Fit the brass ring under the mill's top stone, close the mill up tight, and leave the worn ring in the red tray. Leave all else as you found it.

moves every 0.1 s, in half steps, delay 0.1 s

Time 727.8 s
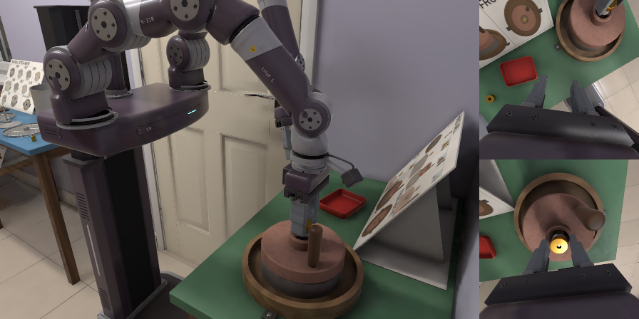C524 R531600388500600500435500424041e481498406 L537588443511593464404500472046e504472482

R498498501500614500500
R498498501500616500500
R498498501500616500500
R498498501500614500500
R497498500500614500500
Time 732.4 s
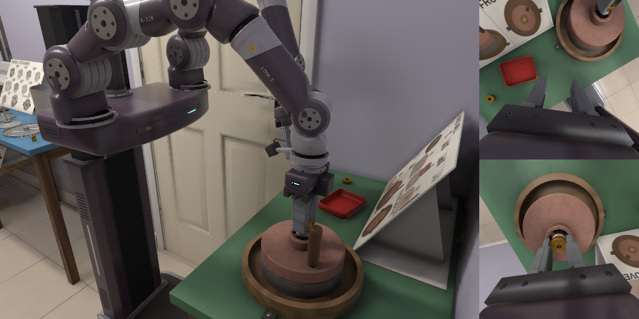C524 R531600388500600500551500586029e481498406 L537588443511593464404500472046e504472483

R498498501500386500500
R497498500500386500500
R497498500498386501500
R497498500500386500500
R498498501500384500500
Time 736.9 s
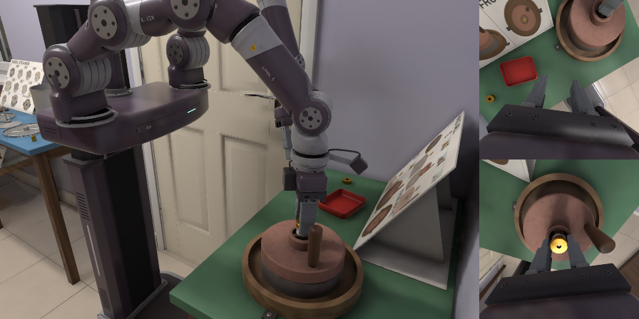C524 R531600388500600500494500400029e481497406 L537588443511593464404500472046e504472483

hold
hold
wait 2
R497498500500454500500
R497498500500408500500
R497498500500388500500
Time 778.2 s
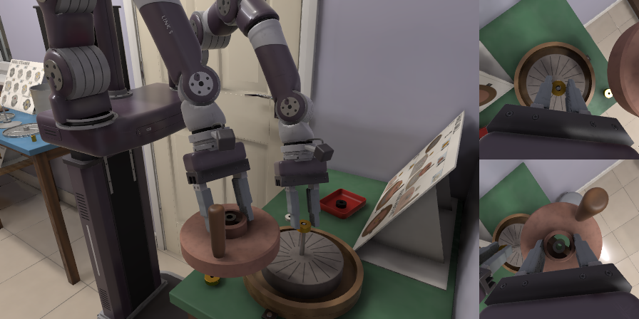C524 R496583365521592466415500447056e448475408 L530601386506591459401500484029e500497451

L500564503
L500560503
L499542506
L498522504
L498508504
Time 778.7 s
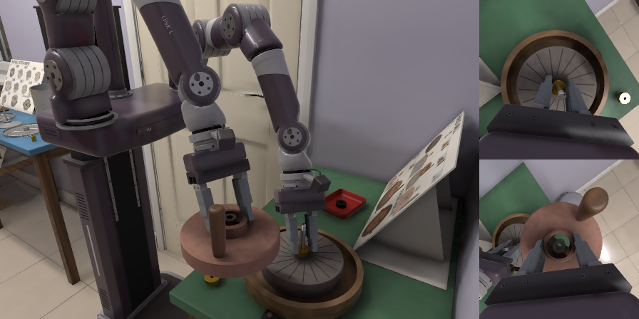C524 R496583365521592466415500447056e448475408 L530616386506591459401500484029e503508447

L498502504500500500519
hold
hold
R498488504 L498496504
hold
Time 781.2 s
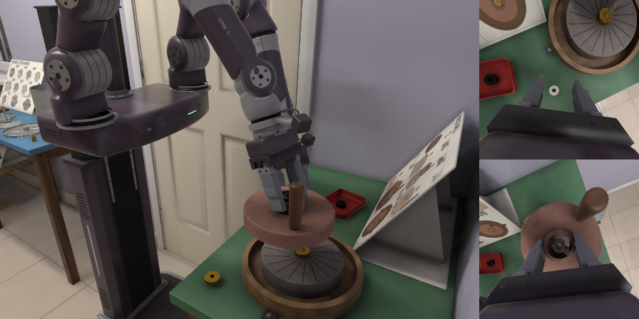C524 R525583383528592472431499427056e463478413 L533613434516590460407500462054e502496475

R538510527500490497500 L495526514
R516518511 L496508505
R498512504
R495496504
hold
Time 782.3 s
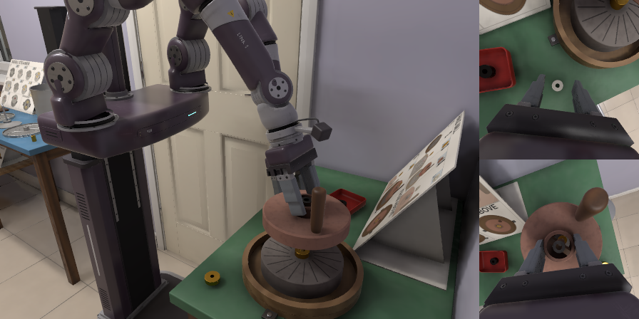C524 R532588388531592475436500423056e469484415 L533618437516590460408500462054e503502477

hold
L497498502
hold
R497490502
R497492502
R497496502
R497502502
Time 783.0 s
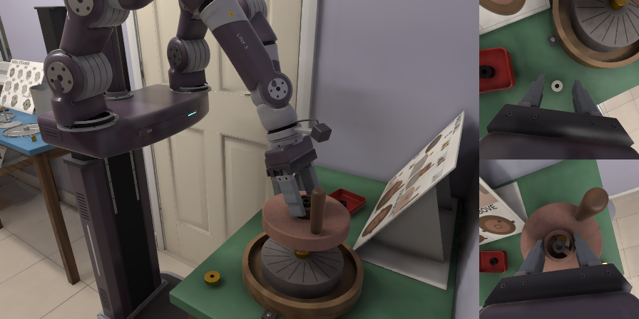C524 R532589387531592474436500423056e470484415 L533618436516590460408500462054e503502477

R497506502
R495506504
R495504504
R495504504
R497500502
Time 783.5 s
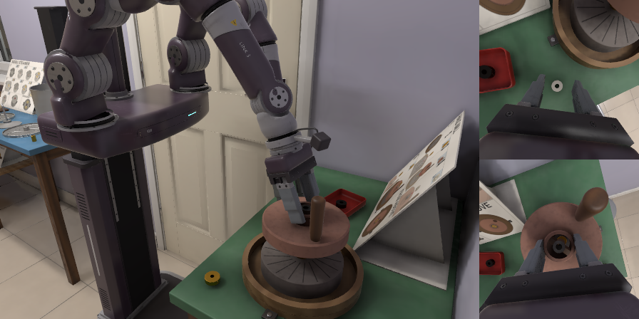C524 R532593387531592474436500423056e471487414 L533618436516590460408500462054e503502477

R497494502
hold
hold
hold
hold
R495500504 L497510502500500500492
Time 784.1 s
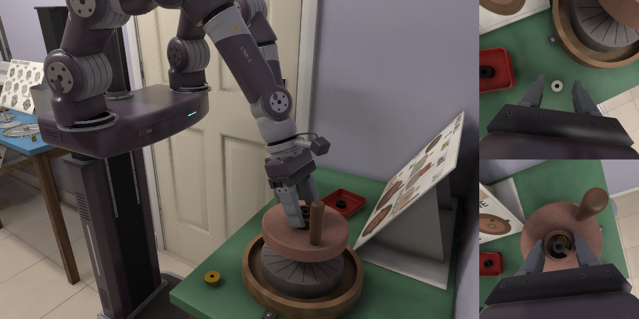C524 R532595387531592474436500423056e471488414 L533618436516590460408500462054e502502477

R495512504 L497522502
R495526504 L497534502
R498530501 L498538501
R497526502 L497534502
R497520502 L495524504
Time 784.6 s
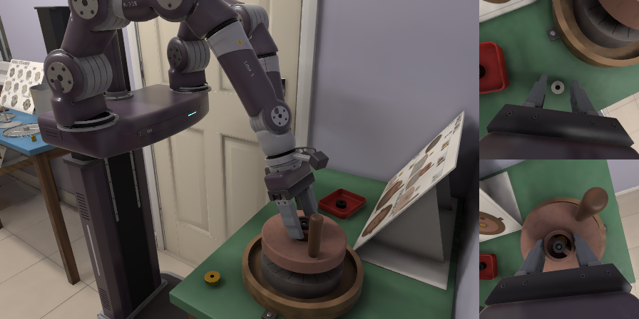C524 R532603387530592474436500423056e473494414 L533626436516590460408500462046e504508476

R497512502 L497512502
R497508502 L498502501500500500460
R497500502 L498498501500500500460
R498506501500500500520 L498498501500500500460
L497498502500500500490
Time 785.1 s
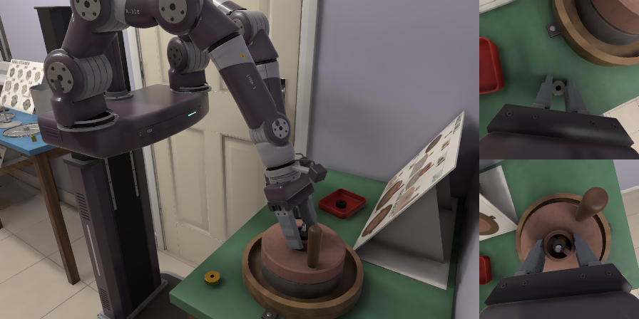C524 R532608387531592474436500423056e474499413 L532629437516590460408500462026e504512476

R497502502 L498498501500500500490
L500500500500500500490
R496500501
R496498501
hold
hold
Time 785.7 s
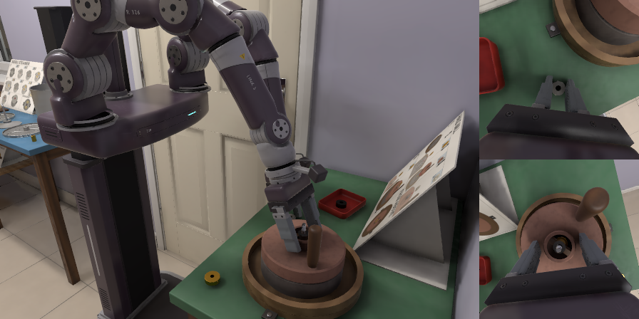C524 R532608387531592474436500423076e475499413 L533629437516590460408500462027e504512476

R498494501
R498480501
R497462500
R496440501
R493428500500500500478 L498494501
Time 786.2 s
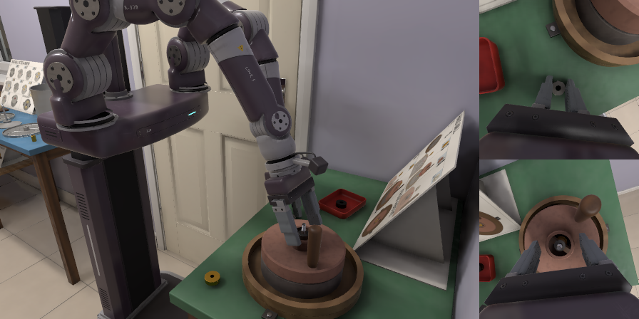C524 R532603387531592474436500423076e474496413 L533629437516590460408500462027e504512476

R468450497505504506500 L497478500
R440484493510508510500 L497460490
R417518490514510515500 L497444462502504499500
R406538488516510518500 L498438434502508499500
R402546486518512517500 L497438417500512500500
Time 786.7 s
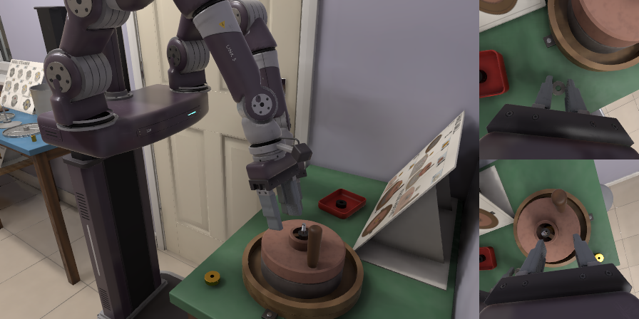C524 R517598386521596481431501427054e470485409 L532619430516591461407501464026e503503472

R403548488518512517500 L496440408498512501500
R403546491516512518500 L496440405498512501500
R403544491516512518500 L496440405498514501500
R410542490515512516500 L497440407497514500500
R418542491515510516500 L499438406497512500500
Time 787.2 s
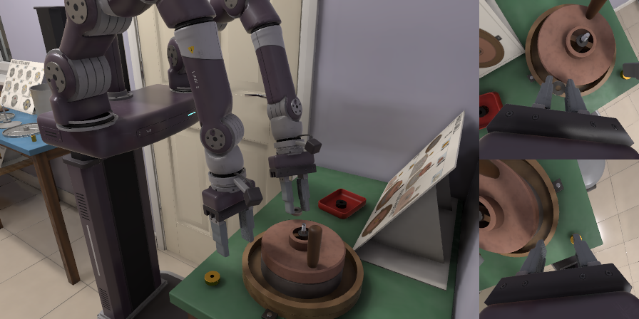C524 R494610383507600494424501435054e469487400 L531605408510591459403499474026e503493460

R444538495510508510500 L500438407497510500500
R470536500505504506500 L501442414499510498500
R490522503 L502466436499508498500
R497508502 L501494462499506498500
L501504482
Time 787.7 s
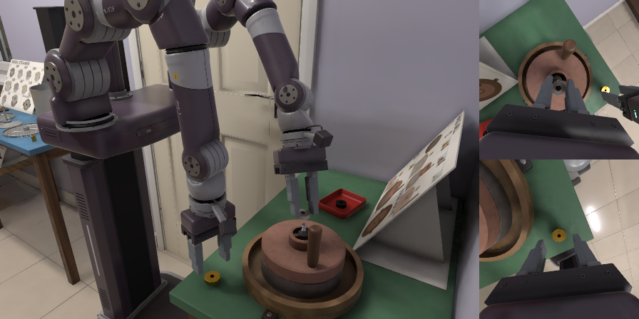C524 R485618382500600500421500438054e469494392 L530595388507591459401500483026e499492453

L501500494
hold
L498498504
hold
L500498503
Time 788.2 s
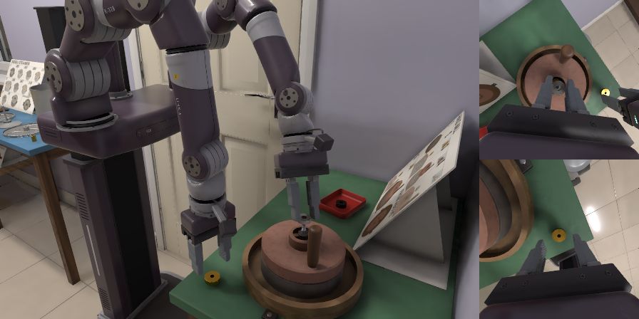C524 R484618382500600500421500438054e469494392 L530596386507591458401500484026e499494452

hold
hold
hold
R500498503 L501498504
hold
hold
R500498503
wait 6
R498510501500500500492 L498500501
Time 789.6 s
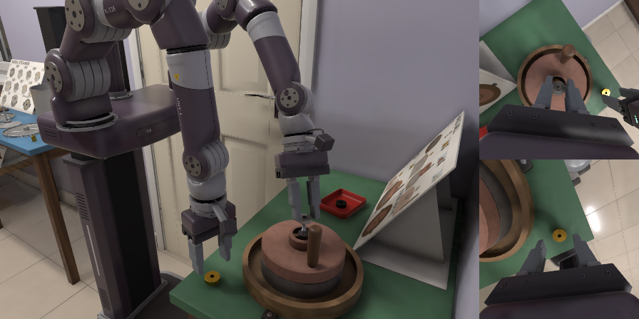C524 R485618382500600500421500438054e469494392 L530596386507591458401500484026e499494452

R498522501 L498502501
R498534501 L498508501
R498540501 L500512503
R497536502 L500520503
R500524503499500498500 L500524503
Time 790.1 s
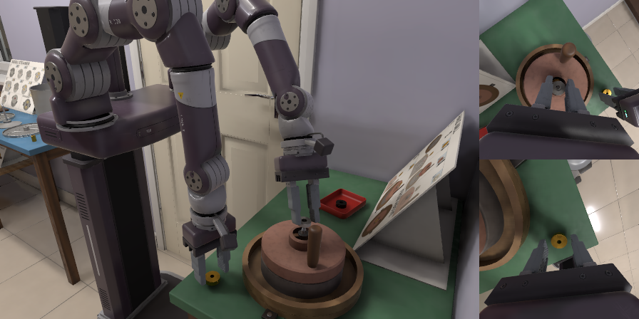C524 R484627382500600500421500438046e471500391 L530598386507591458401500484026e500495452

R500512503 L500524503
L498518504
L498510504
L498502501
hold
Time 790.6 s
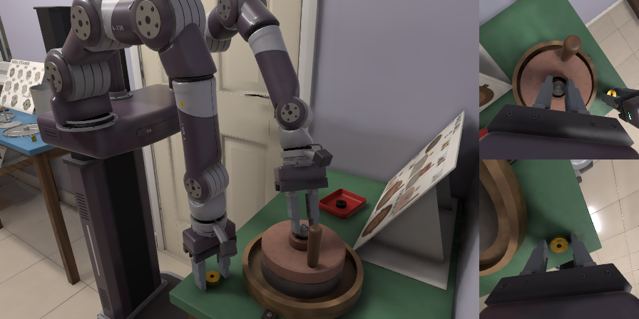C524 R485629382500600500421500438046e472504390 L530603386507591458401500484026e501499450

R498498501500500500460
R500498500500500500460
R500498500500500500460 L500500503
R500498503500500500490
R500498503500500500490 L500500503500500500519
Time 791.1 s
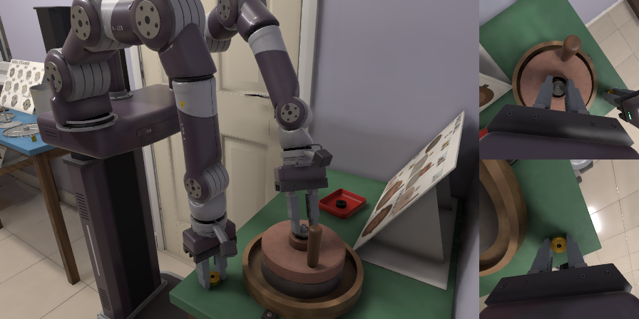C524 R485629382500600500421500438029e472504390 L530603386507591458401500484026e501499450

R500500503500500500490
hold
L498496501
hold
hold
L500494503
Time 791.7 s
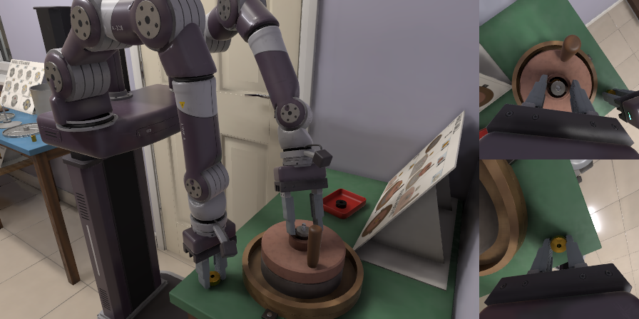C524 R485629382500600500421500438029e472504390 L530603386507591458401500484045e501499450

L500478503
R498496501 L499460506
R501480502 L498446521
R504458502 L500440540500498500500
R518432507500496500500 L499456571
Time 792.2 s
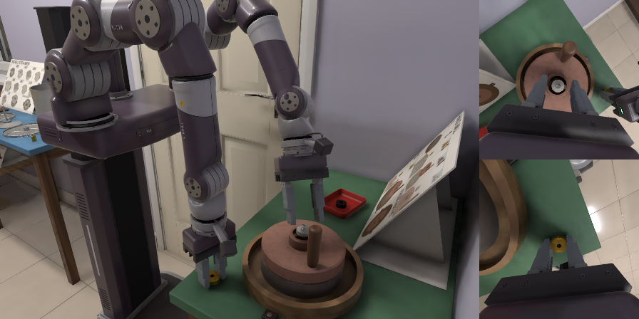C524 R485628382500600500421500438029e472502390 L530596387507591458401500484045e500494453

R534416509500494500500 L499478598503498500500
R561418511498488501500 L501492612504498502500
R580432513500482500500 L501494612504498502500
R591444514500480500500 L500496613504498502500
R596448515500480500500 L500496613506496501500
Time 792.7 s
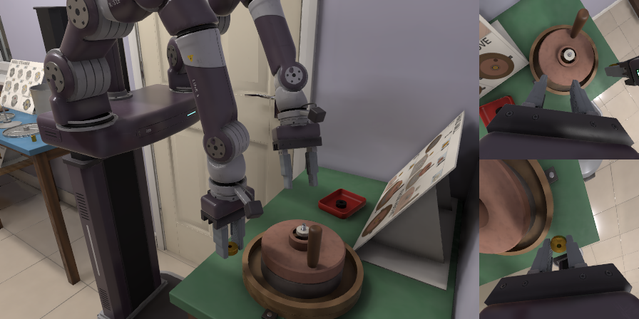C524 R496609384500600500427500432029e470489398 L531589410508591459402500482045e501480465

R598448517500480500500 L498496614
R596448515502478499500 L497496612504498502500
R592450516502480499500 L497496610504498502500
R585456513499482498500 L496500601
R563482510499488498500 L497512575504498499500
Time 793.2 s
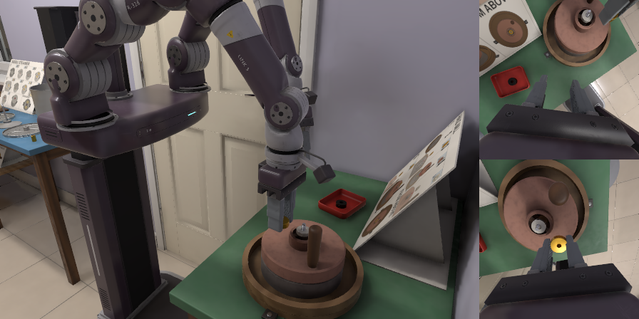C524 R522596387499600500441500420029e476490405 L532587438508592461402500479045e503472480

R538506507500492497500 L496520545
R516512501 L496516521
hold
R497498500500500500500
hold
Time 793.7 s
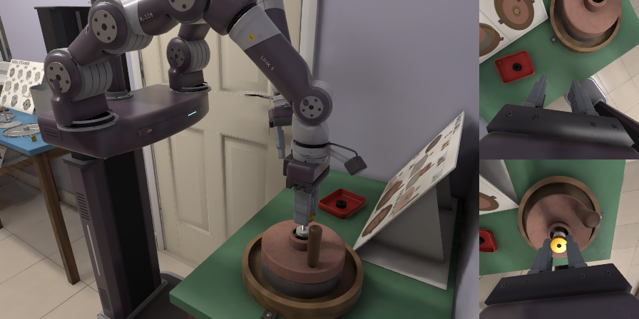C524 R531595388500600500446500416029e480494406 L533590448509592462402500478045e504472485

hold
L498500501
hold
R497498500
R496498498
hold
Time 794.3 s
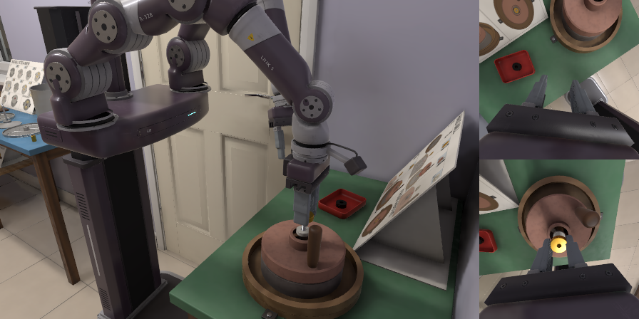C524 R531595388500600500446500416029e480495406 L532590449508592463402500478045e504472485

hold
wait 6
R500500503
R498502504
R498506504
R497510502
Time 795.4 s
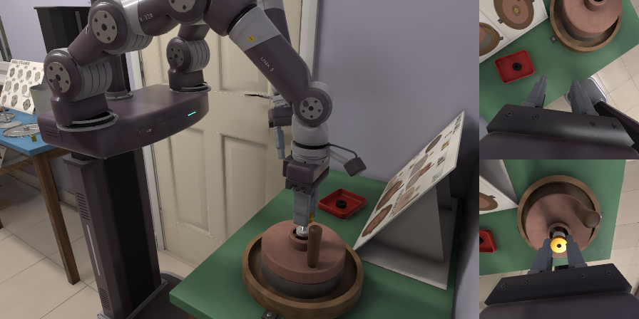C524 R531596388500600500446500416029e480495406 L532590449508592463402500478045e504472485

R498512501
R498512501
R498512501
R497510500
hold
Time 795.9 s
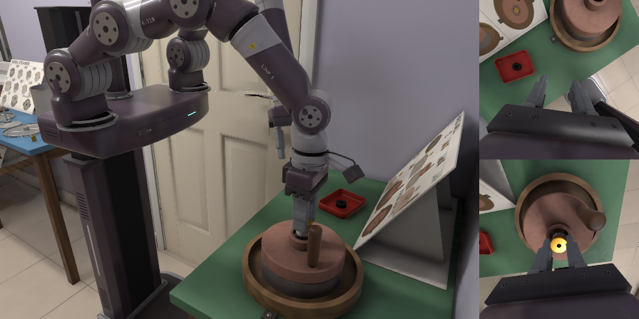C524 R531599388500600500446500416029e481497406 L532590449508592463402500478045e504472485

hold
hold
R500502500499546498500
R500504500499592498500
R500504500500612500500
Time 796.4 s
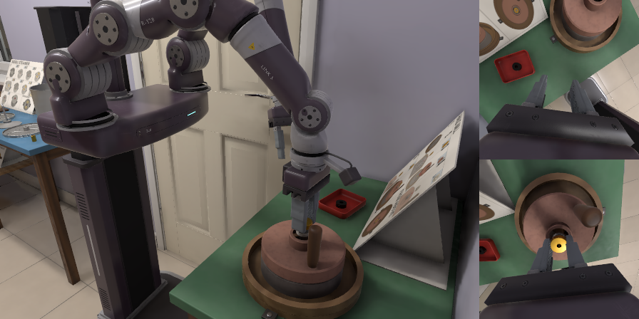C524 R531599388500600500423500437029e481497406 L532590449509592463402500478045e504473485

R500504500500616500500
R500504500499616498500
R500504500499616498500
R498504501500616500500
R498504501500616500500
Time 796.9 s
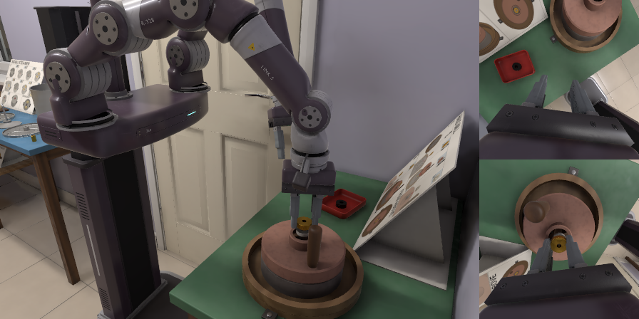C524 R531599388500600500403500524029e481498406 L532590449508592463402500478045e504473485

R498504501500616500500
R497504500500616500500
R497504500500616500500
R497504500500618500500
R498504501500618500500
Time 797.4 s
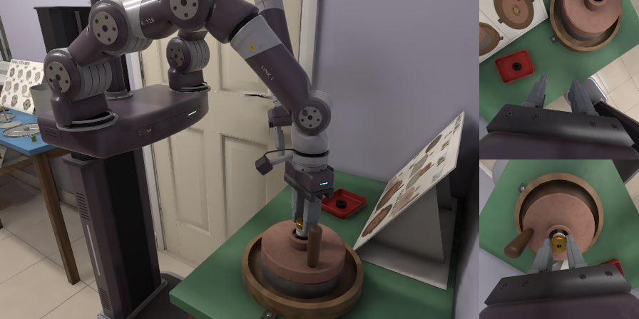C524 R531600388500600500472500596029e481498406 L532590449508592463402500478045e504473485

R498504501500616500500
R498504501500614500500
R498504501500616500500
R498504501500616500500
R498504501500616500500
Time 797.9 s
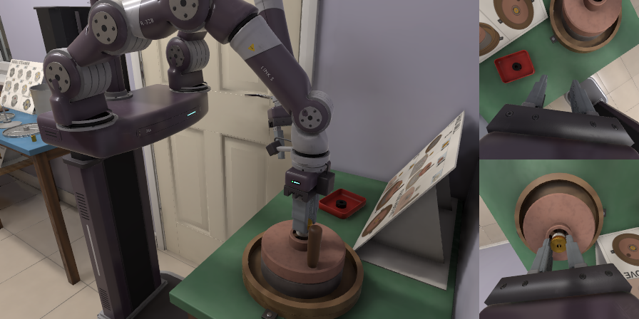C524 R531600388500600500569500573029e481498406 L532590449509592463402500478045e504473485

R498504501500616500500
R498504501500616500500
R498504501500616500500
R498504501500616500500
R498504501500616500500
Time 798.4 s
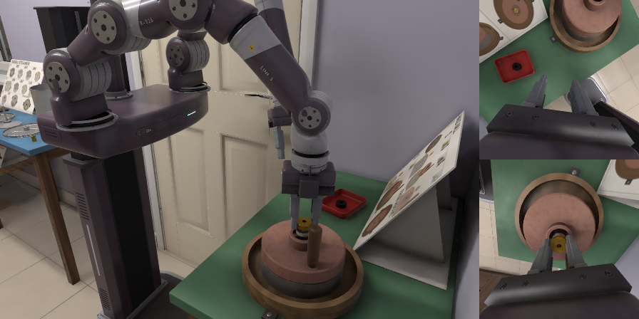C524 R531600388500600500597500477029e481498406 L532590449509592463402500478045e504473485

R498504501500616500500
R500504503500616500500
R500504503500616500500
R500504503500616500500
R498504501500608500512
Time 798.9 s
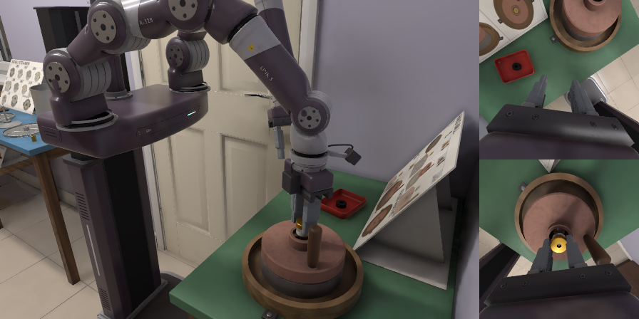C524 R531600388500600500530500405029e481498406 L532590449509592463402500478045e504473485

R498504501500568500500
R498502501500518500500
R498496501500458500500
R497496502500412500500
R498498501500390500500
